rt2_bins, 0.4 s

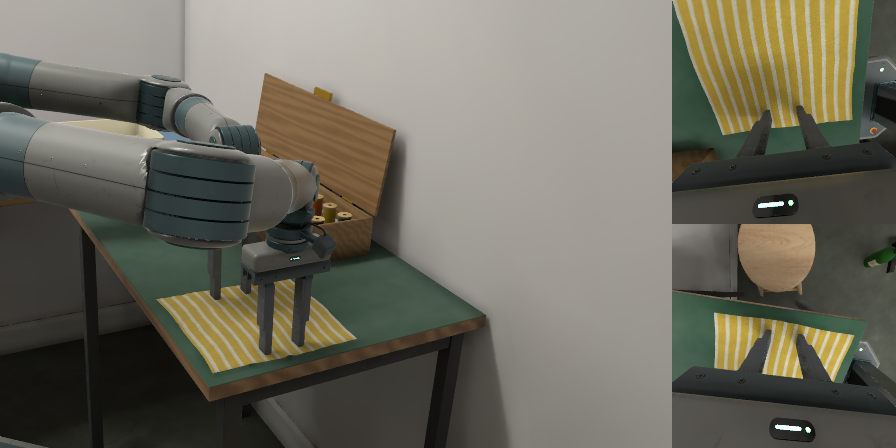R 481 -408 773, 0 -1 -100, -100 1 0, 46. L 483 -214 773, 0 0 -100, -100 1 0, 47. Base. Camera -29 -1289 1382, 52 77 -37, 84 -53 8

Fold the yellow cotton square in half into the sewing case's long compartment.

0 128 128 128 128 128 126 163 128 127 128 128 128 128 168 128 128 128
